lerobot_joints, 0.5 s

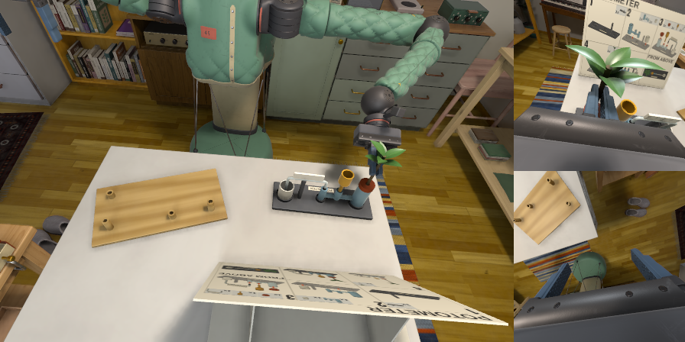R joints 128 55 -100 106 117 -104 53, 654 -312 402, 0 0 -100, 0 -100 0, 110. L joints 83 93 -87 126 31 -38 65, 707 534 169, 93 0 -37, 0 -100 0, 6. Torso joints 447. Camera 1210 258 713, -63 -4 -77, -14 99 6
{"right_j1.pos": 128.3, "right_j2.pos": 55.1, "right_j3.pos": -100.4, "right_j4.pos": 106.5, "right_j5.pos": 116.9, "right_j6.pos": -104.3, "right_j7.pos": 52.8, "right_grip.pos": 100, "left_j1.pos": 83.4, "left_j2.pos": 92.8, "left_j3.pos": -86.9, "left_j4.pos": 126.3, "left_j5.pos": 31.0, "left_j6.pos": -37.6, "left_j7.pos": 65.2, "left_grip.pos": 6, "t1.pos": 447.3}

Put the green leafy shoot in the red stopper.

{"right_j1.pos": 128.3, "right_j2.pos": 55.1, "right_j3.pos": -100.4, "right_j4.pos": 106.5, "right_j5.pos": 116.9, "right_j6.pos": -104.3, "right_j7.pos": 52.7, "right_grip.pos": 100, "left_j1.pos": 80.5, "left_j2.pos": 92.3, "left_j3.pos": -89.0, "left_j4.pos": 125.8, "left_j5.pos": 23.7, "left_j6.pos": -35.8, "left_j7.pos": 71.0, "left_grip.pos": 3, "t1.pos": 447.2}
